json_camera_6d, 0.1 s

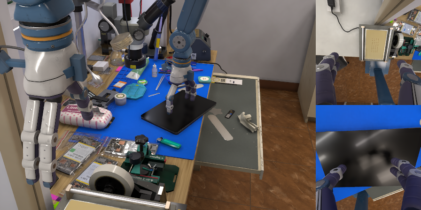R 78 -7 1193, 0 86 52, 64 -40 66, 100, tips 0 -59 146, 12 58 147, -12 58 146. L -131 49 493, 0 85 52, 22 -51 83, 126, tips 0 75 145, 12 -74 147, -12 -74 147. Camera 1413, 0 -85 -52
{"right": {"position": [0.078, -0.007, 1.193], "rotation": [-0.772, -0.328, 0.544, 0.635, -0.399, 0.661], "gripper": 0.100, "thumb": [0.000, -0.059, 0.146], "index": [0.012, 0.058, 0.147], "middle": [-0.012, 0.058, 0.146]}, "left": {"position": [-0.131, 0.049, 0.493], "rotation": [-0.975, -0.114, 0.192, 0.224, -0.509, 0.831], "gripper": 0.126, "thumb": [0.000, 0.075, 0.145], "index": [0.012, -0.074, 0.147], "middle": [-0.012, -0.074, 0.147]}}

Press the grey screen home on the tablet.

{"right": {"position": [0.077, -0.003, 1.196], "rotation": [-0.768, -0.328, 0.550, 0.640, -0.402, 0.655], "gripper": 0.100, "thumb": [0.000, -0.059, 0.146], "index": [0.012, 0.058, 0.146], "middle": [-0.012, 0.058, 0.146]}, "left": {"position": [-0.131, 0.049, 0.493], "rotation": [-0.975, -0.114, 0.192, 0.224, -0.509, 0.832], "gripper": 0.126, "thumb": [0.000, 0.075, 0.145], "index": [0.012, -0.074, 0.147], "middle": [-0.012, -0.074, 0.147]}}
